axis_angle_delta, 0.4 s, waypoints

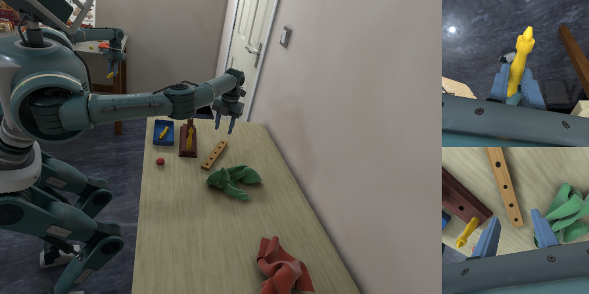R 614 -149 155, 0 0 -100, 62 -79 0, 46. L 345 625 84, -18 -23 -95, 78 -62 0, 19. Base. Camera 55 -951 696, 48 69 -54, 86 -47 17

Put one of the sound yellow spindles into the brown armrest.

right position: 0.0 0.0 0.0; rotation: 0.81 -0.57 -0.10 0.1
left position: 0.0 0.0 0.0; rotation: 0.49 0.80 -0.36 0.1; gripper: 0.0
base: -0.1 -0.3 1.5
